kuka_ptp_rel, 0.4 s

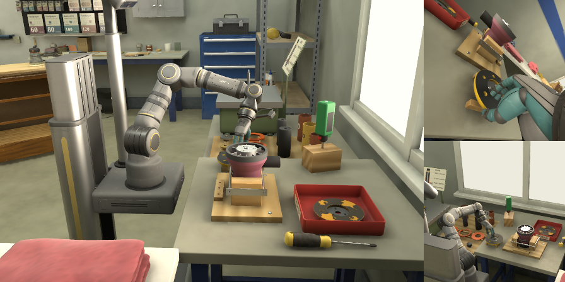R joints -72 41 -77 97 0 88 109, 407 -3 42, -5 -9 -99, -43 -89 11, 28, tips 13 19 104, 18 59 105, 3 61 105. Torso joints 317. Base. Camera 397 -1211 521, -7 94 -34, 100 7 -2

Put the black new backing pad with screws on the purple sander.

PTP_REL {A1 -0.45, A2 -1.05, A3 -1.12, A4 -1.38, A5 -1.05, A6 1.87, A7 -0.70}
GRIP(12.9)
